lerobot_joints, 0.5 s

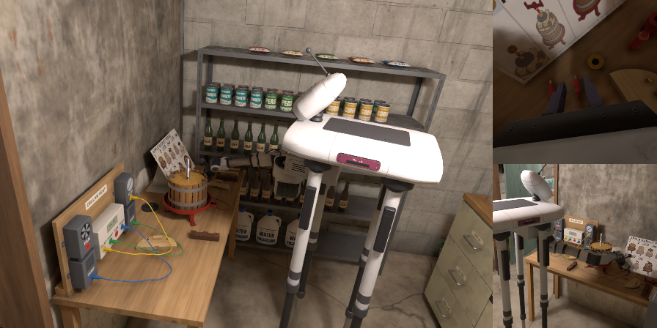R joints 73 86 -106 88 60 -42 -138, 855 -304 46, 61 -14 -78, -21 -98 1, 34. Torso joints 633. Base. Camera -39 1241 993, 33 -85 -41, -92 -39 9
{"j1.pos": 73.2, "j2.pos": 86.3, "j3.pos": -105.6, "j4.pos": 88.0, "j5.pos": 60.4, "j6.pos": -42.3, "j7.pos": -137.8, "grip.pos": 31, "t1.pos": 632.9, "forward.pos": 0.0, "left.pos": 0.0, "turn_left.pos": 0.0}

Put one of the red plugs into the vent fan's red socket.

{"j1.pos": 71.7, "j2.pos": 84.3, "j3.pos": -108.1, "j4.pos": 84.9, "j5.pos": 58.9, "j6.pos": -39.5, "j7.pos": -137.6, "grip.pos": 31, "t1.pos": 630.5, "forward.pos": 0.0, "left.pos": 0.0, "turn_left.pos": 0.0}
